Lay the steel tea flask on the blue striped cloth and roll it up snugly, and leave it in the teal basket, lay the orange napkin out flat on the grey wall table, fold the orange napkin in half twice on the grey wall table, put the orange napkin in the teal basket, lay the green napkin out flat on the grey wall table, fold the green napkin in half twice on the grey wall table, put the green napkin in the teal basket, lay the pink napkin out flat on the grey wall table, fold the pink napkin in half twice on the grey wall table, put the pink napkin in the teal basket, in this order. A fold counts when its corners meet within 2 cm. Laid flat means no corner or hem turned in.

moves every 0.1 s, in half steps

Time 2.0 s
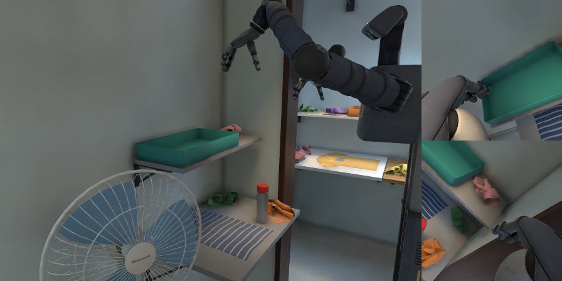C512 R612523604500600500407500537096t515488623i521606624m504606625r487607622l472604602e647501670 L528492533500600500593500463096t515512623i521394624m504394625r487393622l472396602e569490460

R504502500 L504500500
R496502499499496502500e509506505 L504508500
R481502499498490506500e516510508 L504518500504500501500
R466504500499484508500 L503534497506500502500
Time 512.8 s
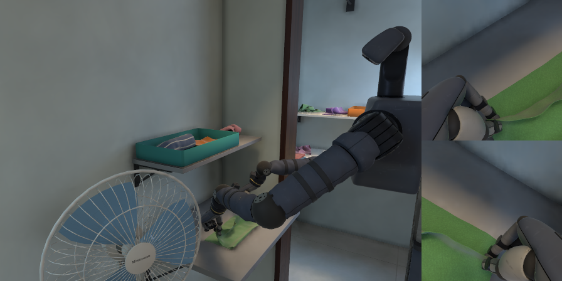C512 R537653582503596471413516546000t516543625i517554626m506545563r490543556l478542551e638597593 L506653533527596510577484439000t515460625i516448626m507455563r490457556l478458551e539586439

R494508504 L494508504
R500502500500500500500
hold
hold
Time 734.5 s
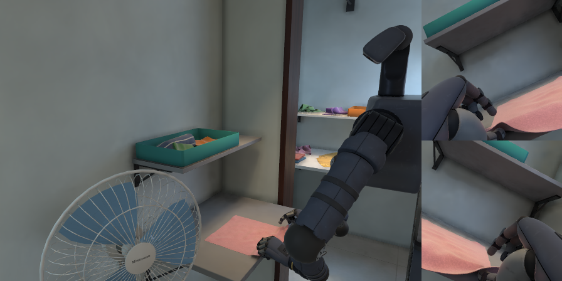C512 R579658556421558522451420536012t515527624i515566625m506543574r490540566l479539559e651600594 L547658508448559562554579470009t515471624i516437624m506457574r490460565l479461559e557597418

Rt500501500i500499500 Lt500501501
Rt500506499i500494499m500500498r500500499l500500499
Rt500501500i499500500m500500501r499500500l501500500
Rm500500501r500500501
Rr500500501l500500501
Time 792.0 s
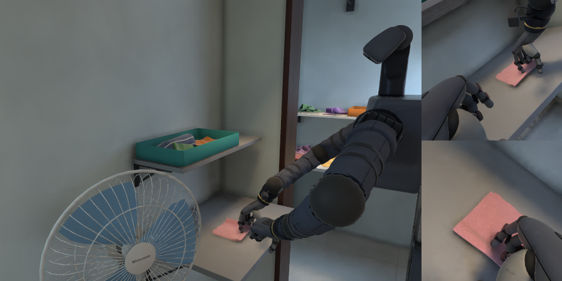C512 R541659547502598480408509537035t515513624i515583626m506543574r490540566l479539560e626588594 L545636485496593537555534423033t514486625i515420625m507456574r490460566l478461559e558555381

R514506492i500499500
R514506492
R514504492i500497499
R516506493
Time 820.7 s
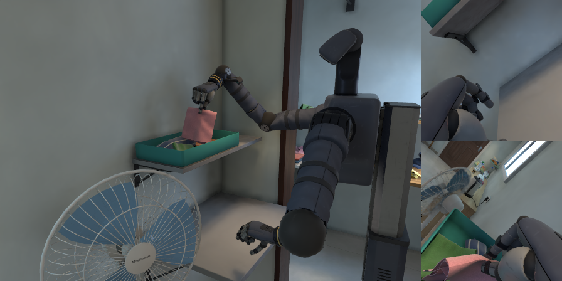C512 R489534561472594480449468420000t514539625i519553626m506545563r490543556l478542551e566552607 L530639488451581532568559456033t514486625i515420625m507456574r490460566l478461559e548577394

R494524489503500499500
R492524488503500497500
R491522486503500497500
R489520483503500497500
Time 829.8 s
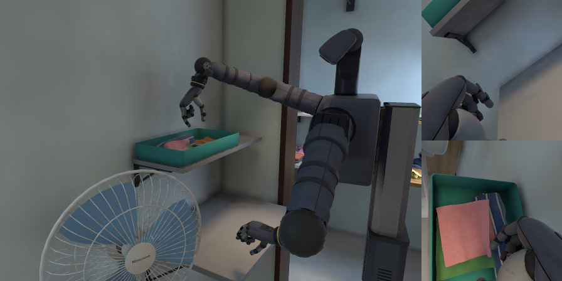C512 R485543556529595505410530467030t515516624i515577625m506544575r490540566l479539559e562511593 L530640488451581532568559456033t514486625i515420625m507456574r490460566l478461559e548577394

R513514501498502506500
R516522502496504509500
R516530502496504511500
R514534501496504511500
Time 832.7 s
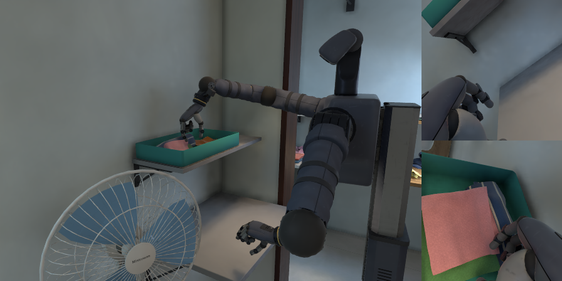C512 R482560560518598500406517470030t515516624i515577625m506544575r490540566l479539559e565522605 L530639488451581532568559456033t514486625i515420625m507456574r490460566l478461559e548577394

hold
R504494500
R508490497
R513486494
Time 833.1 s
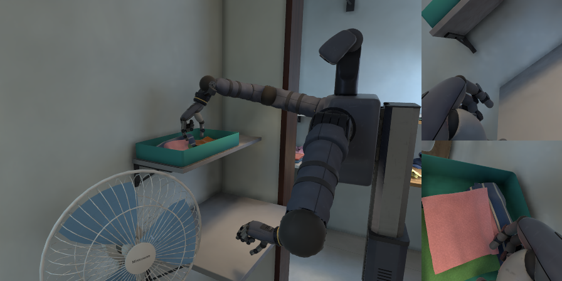C512 R483559559518598500406517470030t515516624i515577625m506544575r490540566l479539559e566521605 L530639488451581532568559456033t514486625i515420625m507456574r490460566l478461559e548577394

R515482495t500499500i500502500
R515478495
R512478496501500498500t500496500i500504500
R510478497500500496500
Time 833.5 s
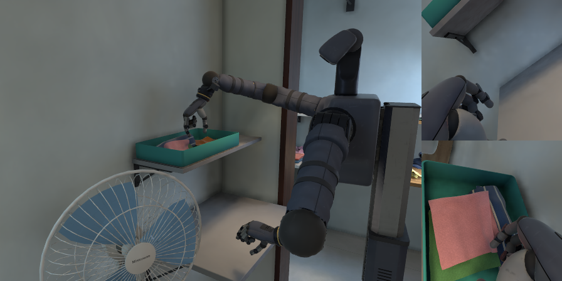C512 R486554558518598500406518470034t515514624i515581625m506544575r490540566l479539559e567519606 L530639488451581532568559456033t514486625i515420625m507456574r490460566l478461559e548577394

R510476497500500494500t500496500i500503500
R509476499t500497500i500503500
R508476501501500496500t500497500i500503500
R507476505502500494500t501496500i500504500
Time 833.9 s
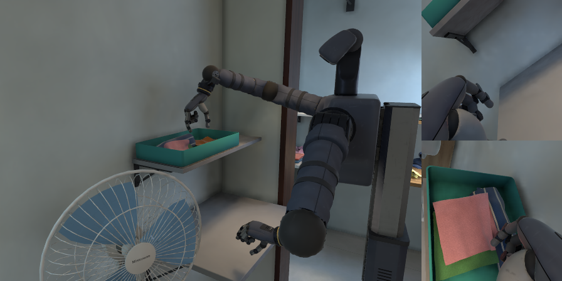C512 R488549559522598501407521470039t515510624i515584625m506544575r490540566l479539559e567516605 L530639488451581532568559456033t514486625i515420625m507456574r490460566l478461559e548577394

R507476505
R504476506501500496500t500494500i500505500
R503476508502502494500t500497500i500503500
R505476510t500493500i500506500
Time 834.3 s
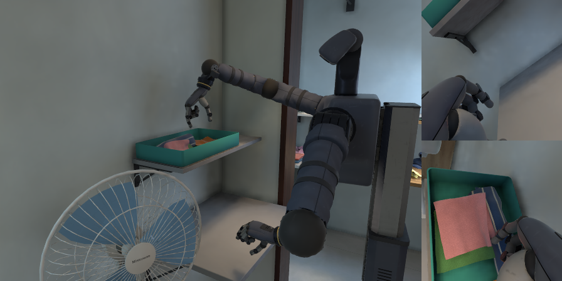C512 R489544560525597502408525471047t515505624i515589625m506544575r490540566l479539559e567513603 L530639488451581532568559456033t514486625i515420625m507456574r490460566l478461559e548577394

R505476510501502496500t500497500i500503500
R505476510502502494500t500493500i500507500
R505478508502502494500t500497500i500503500e502480490
R503484508t500495500i500505500
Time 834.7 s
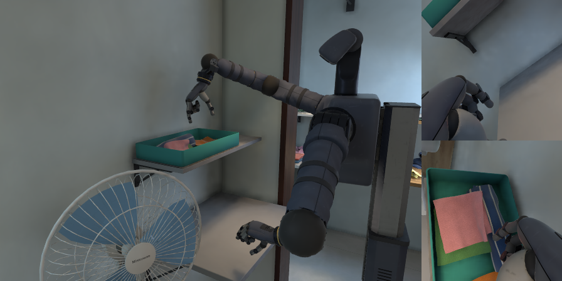C512 R490539562529596503408528473057t515498624i515595625m506544575r490540566l479539559e567510601 L530639488451581532568559456033t514486625i515420625m507456574r490460566l478461559e548577394

R502488507501502498500t500497500
R502494505
R501498503
hold
hold
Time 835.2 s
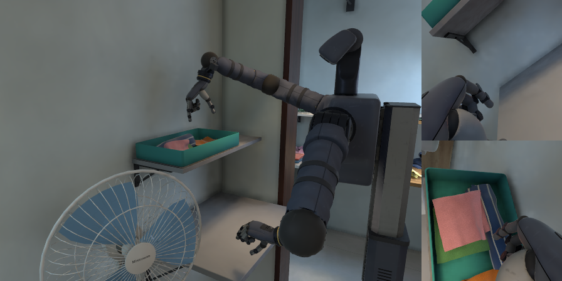C512 R490538563529596503408529474061t515495624i515598625m506544575r490540566l479539559e567509601 L530639488451581532568559456033t514486625i515420625m507456574r490460566l478461559e548577394

R502504494499494502500t500503500i500497500
R506510490499486504500t500506501i500495501m500500499r500500499
R508518486500480504500t500504500i500497500r499500500
R508524486500478506500t500509500i500492500r499500500
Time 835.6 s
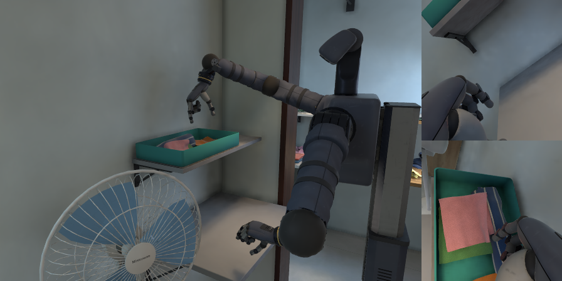C512 R491540561527596505410527465054t515500625i515594626m506544574r490540566l479539559e567511602 L530639488451581532568559456033t514486625i515420625m507456574r490460566l478461559e548577394

R508528486498478506500t500502500i500499500r500500501
R508530486499480504500t500507500i500494500m500500498r500501498l500501498
R507532488500482504500i500495500m500500501r501500500l500501500
R506532490500484506500t500508500i500490500l500500501
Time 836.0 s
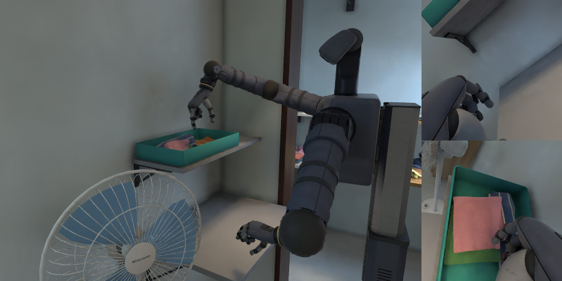C512 R492547558522597509416523451044t515507625i515587626m506544573r490540565l478539558e567516605 L530639488451581532568559456033t514486625i515420625m507456574r490460566l478461559e548577394

R506532490498484506500i500495500r500500501
R505532491499484504500t500504500m500500499l501500500
R505532493501486503500t500501500i500498500m500499500e503514508
R503532493499488502500t500503500i500496500e503514508
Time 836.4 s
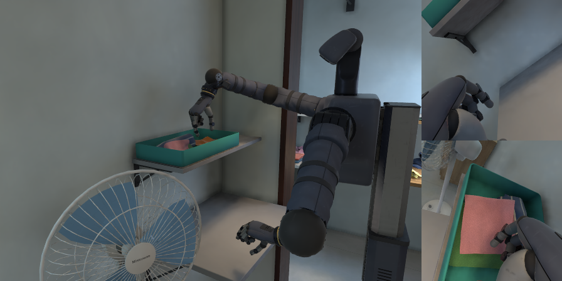C512 R493554556517598511421520442036t515512625i515582626m506544574r490540566l479539560e568520608 L530640488451581532568559456033t514486625i515420625m507456574r490460566l478461559e548577394

R503532493499488504500t500503500
R505532493499490504500t500500499i500499500
R503534497499492502500t500506499i500494499m500501499r500500499
R503532497499492502500t500502500i500499500m500501500r500500501
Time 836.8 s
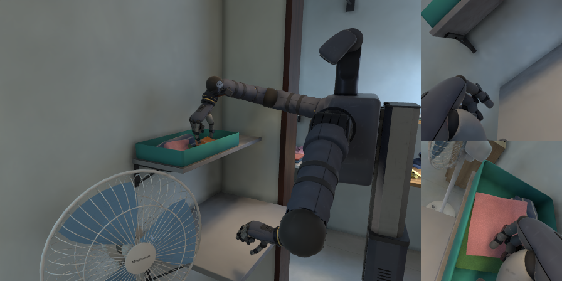C512 R494561555514598511426518435031t515515624i515578626m506543574r490540566l479539559e568525609 L530639488451581532568559456033t514486625i515420625m507456574r490460566l478461559e548577394

R503526497499492502500t500504500i500496499m500500499r500500499
R501518496499494502500t500499500i500502500m500500501r500500501
R501510498t500499500
hold
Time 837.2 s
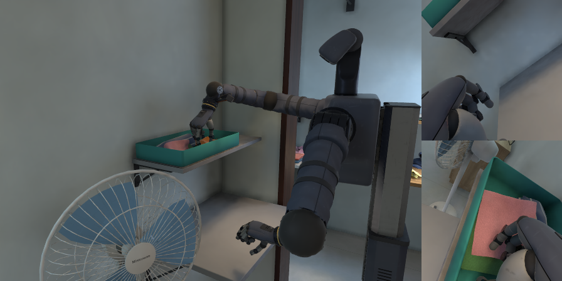C512 R494566554513599512429517432029t515517624i515577625m506544574r490540566l479539559e568528610 L530639488451581532568559456033t514486625i515420625m507456574r490460566l478461559e548577394

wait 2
R500500500
R501504498
R499508497502502501500
R499510497
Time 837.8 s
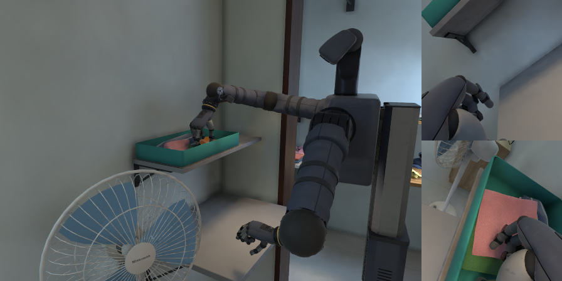C512 R494566554513598512428517433029t515516624i515577625m506544575r490540566l479539559e568528610 L530639488451581532568559456033t514486625i515420625m507456574r490460566l478461559e548577394

R499508497500500500500
R498508499
R498506499
R501506498
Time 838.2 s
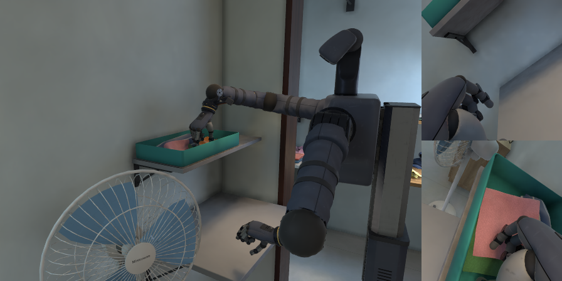C512 R494568554513598512428517433029t515516624i515577625m506544575r490540566l479539559e568529610 L530639488451581532568559456033t514486625i515420625m507456574r490460566l478461559e548577394

R499504497
R499502497
R497500497
R497500497
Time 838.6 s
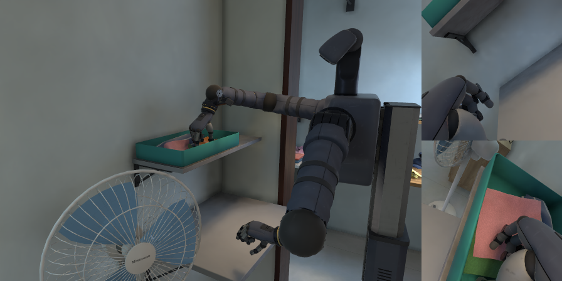C512 R493569553513598512428517433029t515516624i515577625m506544575r490540566l479539559e568529610 L530639488451581532568559456033t514486625i515420625m507456574r490460566l478461559e548577394

R497500497
R499500497
R499500497
R500500496
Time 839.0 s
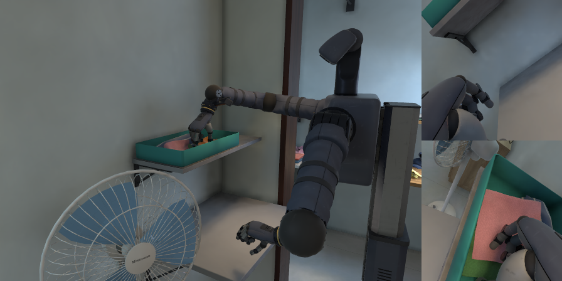C512 R493569552513598512428517433029t515516624i515577625m506544575r490540566l479539559e567529609 L530639488451581532568559456033t514486625i515420625m507456574r490460566l478461559e548577394

R498500495
hold
R499500497
hold
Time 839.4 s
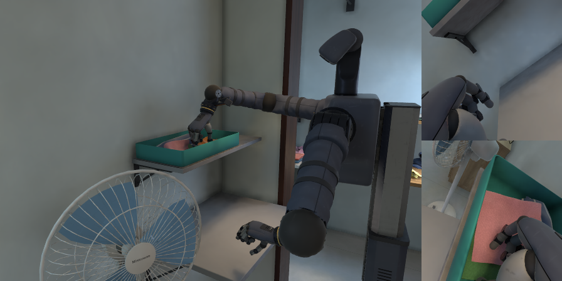C512 R492569552513598512428517433029t515516624i515577625m506544575r490540566l479539559e567529608 L530639488451581532568559456033t514486625i515420625m507456574r490460566l478461559e548577394

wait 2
R500500500
hold
R500502500
R498502499
R499502497
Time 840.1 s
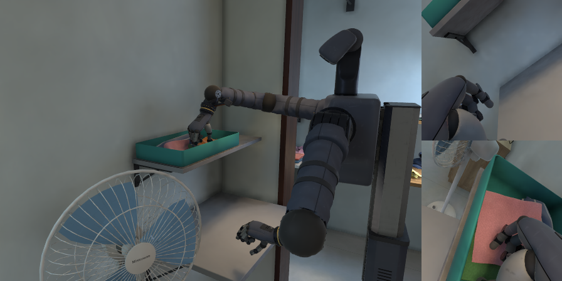C512 R492569551513598512428517433029t515516624i515577625m506544575r490540566l479539559e566529608 L530639488451581532568559456033t514486625i515420625m507456574r490460566l478461559e548577394

R499500497
R499500497
R497500497
R498500495
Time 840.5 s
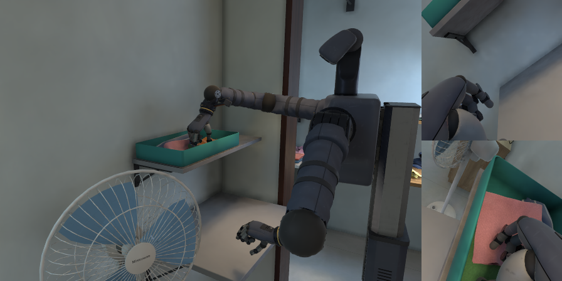C512 R492569551513598512428517433029t515516624i515577625m506544575r490540566l479539559e566529607 L530639488451581532568559456033t514486625i515420625m507456574r490460566l478461559e548577394

R498500495
hold
R499500497
R499500497
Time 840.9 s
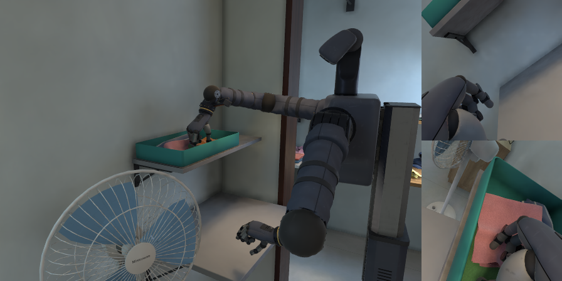C512 R491569550513598512428517433029t515516624i515577625m506544575r490540566l479539559e565529607 L530639488451581532568559456033t514486625i515420625m507456574r490460566l478461559e548577394

hold
hold
R500494500
R500486500t500499500i500501500e501486498
R500478500
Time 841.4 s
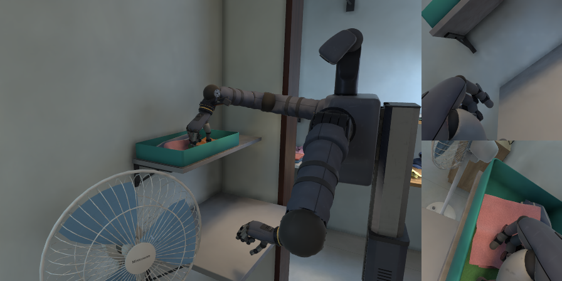C512 R491568550513598512428517433030t515516624i515578625m506544575r490540566l479539559e565528606 L530640488451581532568559456033t514486625i515420625m507456574r490460566l478461559e548577394

R500472500500502500500t500497500i500502500
R499468502501506498500i500502500
R499470504501510496500t500496500i500504500
R498470506501510496500i500503500
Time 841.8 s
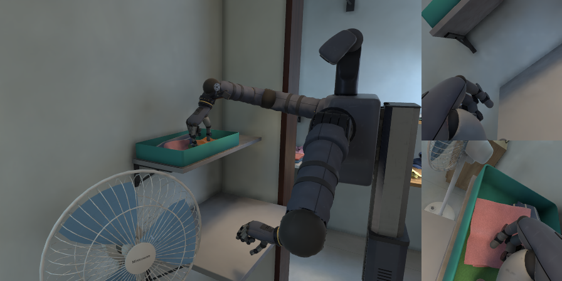C512 R491562550514598512426519436034t515513624i515580625m506544575r490540566l479539559e565524605 L530639488451581532568559456033t514486625i515420625m507456574r490460566l478461559e548577394

R498470510502510494500t500497500i500503500
R498472510502512494500t500497500i500503500
R498472510501512496500t500497500i500503500
R498472510501512496500t500496500i500504500
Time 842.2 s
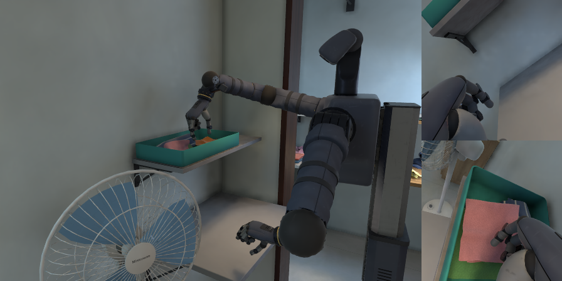C512 R491555552519598512421522443039t515510624i515584625m506544575r490540566l479539559e565520603 L530639488451581532568559456033t514486625i515420625m507456574r490460566l478461559e548577394

R498472510500512496500
R498470510499512497500t500495500i500505500
R498472512501512496500t500497500i500503500
R498472512501512496500t500494500i500505500
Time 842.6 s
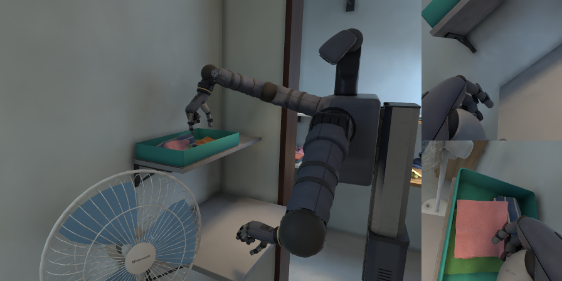C512 R490549554523597510417525451047t515505624i515589625m506544575r490540566l479539559e565516602 L530639488451581532568559456033t514486625i515420625m507456574r490460566l478461559e548577394

R500472511500512496500t500497500i500503500e505476493
R499472513500514496500t500494500i500506500
R499472513501514496500t500497500i500503500
R501474513501514496500t500493500i500506500
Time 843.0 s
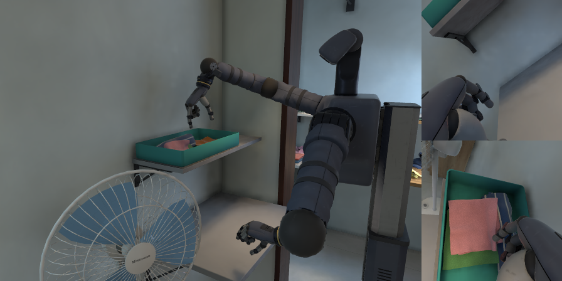C512 R490543557527596507413527459055t515499624i515595625m506544575r490540566l479539559e565512600 L530639488451581532568559456033t514486625i515420625m507456574r490460566l478461559e548577394

R501474515499512497500t500496500i500503500
R499480513499510497500t500495500i500505500
R501486509501508498500
R500492504
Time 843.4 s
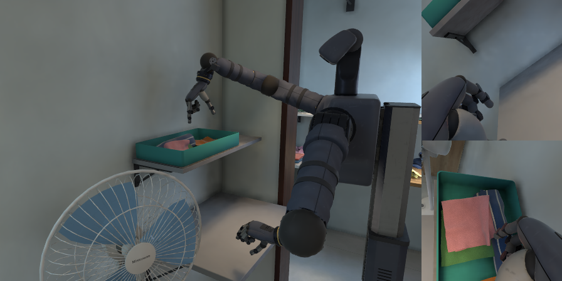C512 R490538560529596505410529466064t515493624i515601625m506544575r490540566l479539559e566509599 L530639488451581532568559456033t514486625i515420625m507456574r490460566l478461559e548577394

hold
hold
hold
B496500498
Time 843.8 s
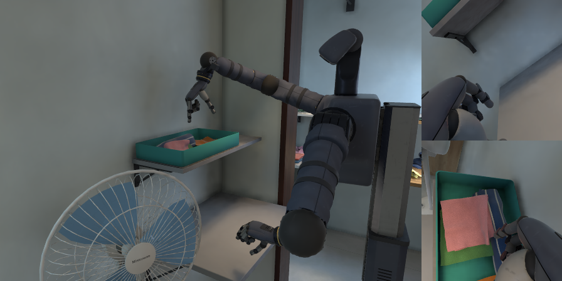C512 R490538560529595505410529467065t515493624i515601625m506544575r490540566l479539559e566509599 L530640488451581532568559456033t514486625i515420625m507456574r490460566l478461559e548577394

B485500494
B469500487
B456501478
B450502474
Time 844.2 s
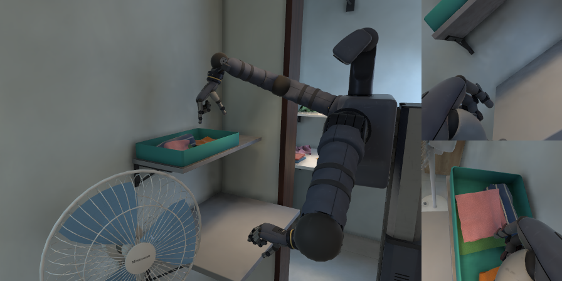C512 R505538557530595504409530470065t515493624i515601625m506544575r490540566l479539559e579509595 L543640485452581534567559454033t514486625i515420625m507456574r490460566l478461559e556577391

B449502476
R499500504500502500500 L499500502 B454502480
B466501485
R491506501 B481501492
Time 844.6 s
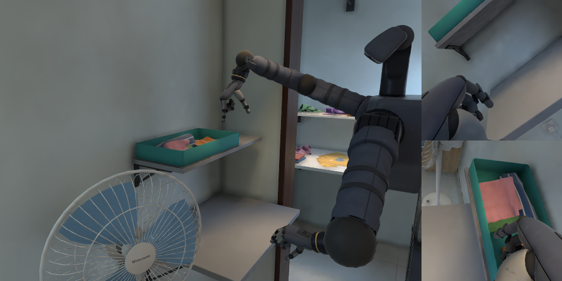C512 R526537555529596502407529476065t515493624i515601625m506544575r490540566l479539559e602509588 L559639481453581536564559451033t514486625i515420625m507456574r490460566l478461559e567578386

hold
hold
hold
hold
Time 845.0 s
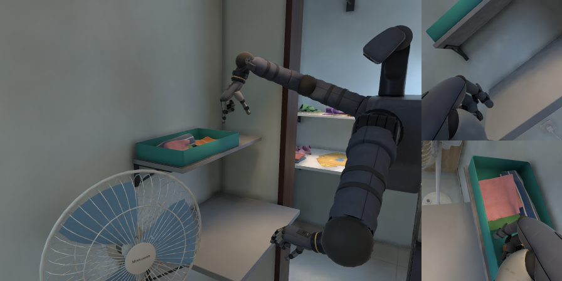C512 R525538556530595502408529476065t515493624i515601625m506544575r490540566l479539559e604509588 L558640481454581536564559450033t514486625i515420625m507456574r490460566l478461559e567578386

R504496495
hold
hold
hold
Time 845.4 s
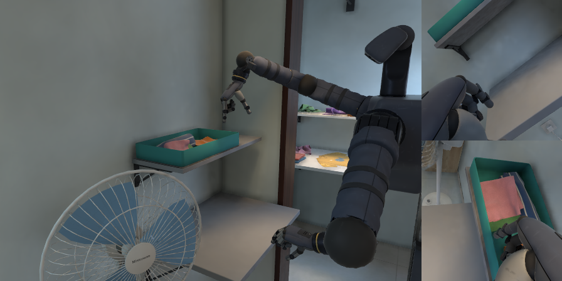C512 R525538555530595502408529476065t515493624i515601625m506544575r490540566l479539559e604509588 L559639481454581536564559450033t514486625i515420625m507456574r490460566l478461559e568578385

hold
hold
R510500497499502502500t500499500 L503498499t500503500i500497500 B500500500
R516502498500506504500i500501500 L503498499t500504500i500496500
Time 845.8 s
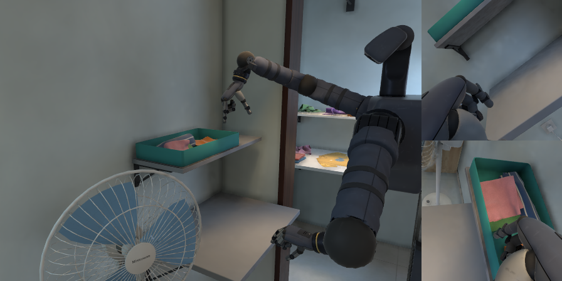C512 R526538555529596502407528477066t515492624i515601625m506544575r490540566l479539559e605509589 L559639481454581536564559450035t514488625i515419625m507456574r490460566l478461559e568577385

R524502499500510504500 L503498499t500507500i500494500
R531502497500512506500t500499500i500501500 L505496498t500503500i500497500
R534504494500512506500 L506496496t501507500i501493500
R534504494500512506500t500498499i500502499 L506496496t501504500i501496500
